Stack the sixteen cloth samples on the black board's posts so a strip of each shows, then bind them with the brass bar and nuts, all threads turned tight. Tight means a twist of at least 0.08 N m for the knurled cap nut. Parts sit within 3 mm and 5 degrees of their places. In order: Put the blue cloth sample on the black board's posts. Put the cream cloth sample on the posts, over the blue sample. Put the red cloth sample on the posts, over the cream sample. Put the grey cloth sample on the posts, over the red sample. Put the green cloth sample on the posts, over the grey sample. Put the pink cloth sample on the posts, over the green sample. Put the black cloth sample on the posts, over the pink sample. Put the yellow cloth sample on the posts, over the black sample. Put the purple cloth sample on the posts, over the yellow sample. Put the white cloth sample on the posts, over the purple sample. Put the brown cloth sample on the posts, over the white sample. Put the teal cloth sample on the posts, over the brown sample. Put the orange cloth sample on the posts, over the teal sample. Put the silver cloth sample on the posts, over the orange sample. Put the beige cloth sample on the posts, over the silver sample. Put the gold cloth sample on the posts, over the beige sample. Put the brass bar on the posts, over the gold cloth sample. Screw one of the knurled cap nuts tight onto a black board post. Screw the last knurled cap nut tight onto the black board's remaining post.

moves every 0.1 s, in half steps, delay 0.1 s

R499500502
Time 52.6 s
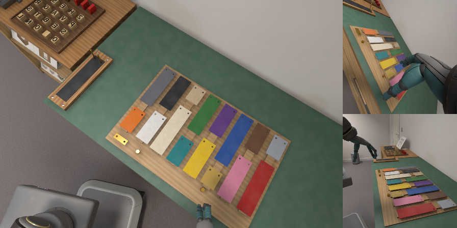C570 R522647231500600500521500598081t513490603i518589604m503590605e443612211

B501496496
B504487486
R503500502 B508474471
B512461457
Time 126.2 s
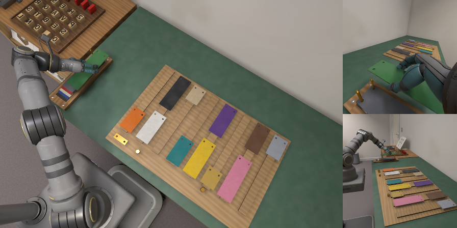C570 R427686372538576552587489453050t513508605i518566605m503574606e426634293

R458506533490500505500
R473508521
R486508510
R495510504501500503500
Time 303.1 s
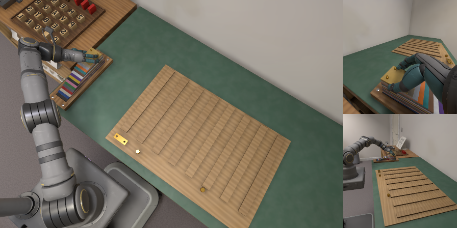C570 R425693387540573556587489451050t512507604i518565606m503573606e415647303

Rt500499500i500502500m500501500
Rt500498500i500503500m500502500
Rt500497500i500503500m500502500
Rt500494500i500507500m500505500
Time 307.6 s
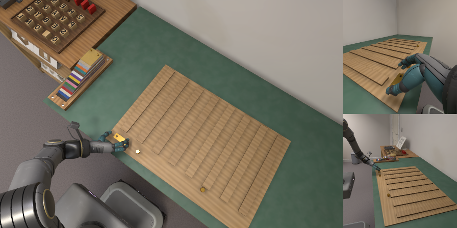C570 R458702302540569561588490454066t512500604i518578606m503579606e438611244

R506524499
R503518499
R501514498
R502508501
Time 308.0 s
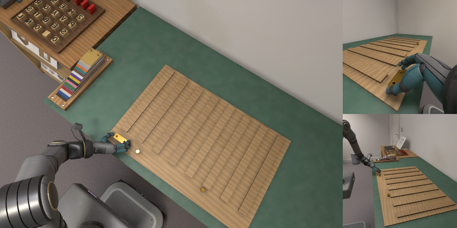C570 R459707302540569560588489453066t512500604i518578606m503579606e438613248

R502504501
hold
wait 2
Rt500506500i500495500m500495500
Rt500511500i500490500m500490500
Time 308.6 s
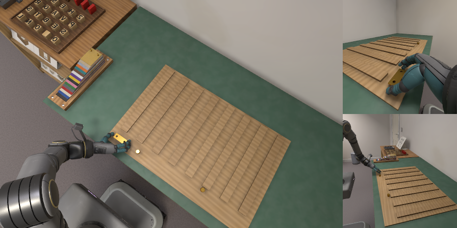C570 R459708302540569560588490453066t512500604i518578606m503579606e437614249

Rt500512500i500489500m500489500
Rt500511500i500489500m500488500
Rt500502500i500502500m501499499
Rt500506500i500502500m501498499
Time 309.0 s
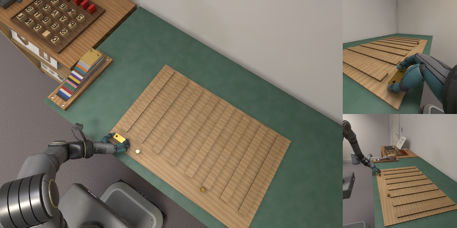C570 R459708302540569560588490453050t513507605i518565606m503573606e438614249

R501488498t500507500i500502500
R501468498t500508499i500498499m500495499
R497442512499500502500
R489420536496502502500i500498499m500493499
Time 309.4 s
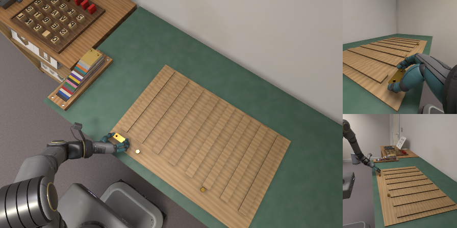C570 R459705302540569560588490453050t513509604i518567605m503575605e438613247

R478418566i500499500
R467430590494502501500
R460450609494502501500
R457466619
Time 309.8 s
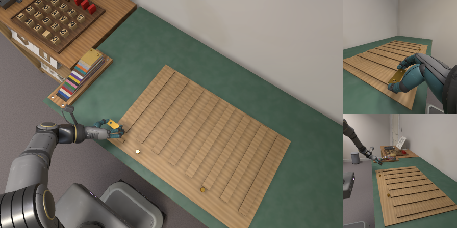C570 R453691316540571557587489452049t513508604i518566605m503574605e438612246

R456476621496500502500
R456480621496500502500
R458484613498500503500
R464490600499500502500
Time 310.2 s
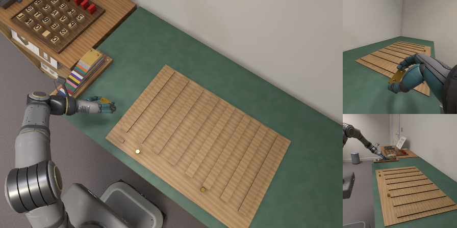C570 R445687337540574554587489452049t513508604i518566605m503574605e434623259

R475496574499500502500
R486498541
hold
hold
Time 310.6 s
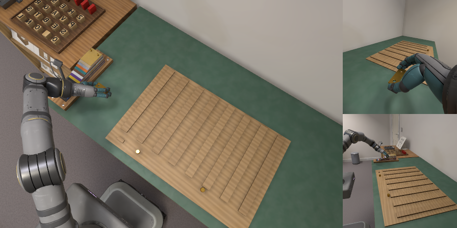C570 R442686347539575553587489451049t513508604i518566605m503574605e432631265

hold
hold
hold
B502503500
B509512500
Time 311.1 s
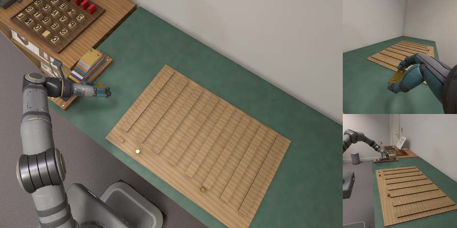C570 R442686347539574554587489452049t513508604i518566605m503574605e431631265

B518525500
B526536501
B531544501
B534546501
